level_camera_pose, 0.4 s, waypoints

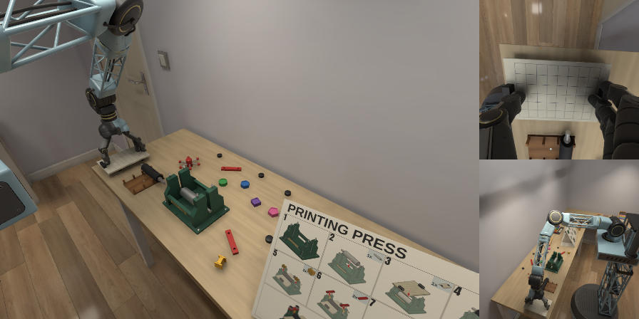R -564 585 939, 1 100 1, 69 -1 73, 121, tips 0 -77 178, 30 84 178, 0 67 182, -30 86 178. Base. Camera 640, -2 56 83, 100 3 0
R359646485501600501569499573121t500500500i500500500m500500500r500500500 B500500500

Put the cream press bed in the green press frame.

R359647484501600500569499572152t500484498i500510499m500540489r500504500
